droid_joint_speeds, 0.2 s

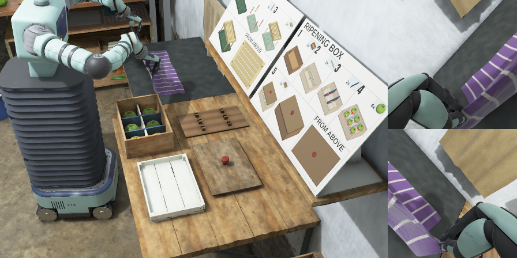R joints 78 54 -74 115 70 -81 95, 507 -96 139, 0 0 -100, 97 23 0, 0, tips 12 30 104, 17 35 103, 4 35 104. L joints 16 75 -14 138 73 -101 100, 404 321 139, 0 0 -100, -97 -25 0, 0, tips 13 -27 103, 18 -37 104, 4 -36 104. Torso joints 250. Base. Camera 622 -1765 1149, 3 78 -63, 100 -4 0

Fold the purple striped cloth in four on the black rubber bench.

[0.01, -0.02, 0.00, -0.04, 0.01, 0.02, -0.03, 1.00, 0.000, 0.000, 0.000, 0.000, 0.000, 0.000, 0.000, 0.000, 0.000, 0.00, -0.01, 0.00, -0.03, -0.02, 0.03, -0.04, 1.00, 0.000, 0.000, 0.000, 0.000, 0.000, 0.000, 0.000, 0.000, 0.000, 0.000, 0.000, 0.000, 0.00]
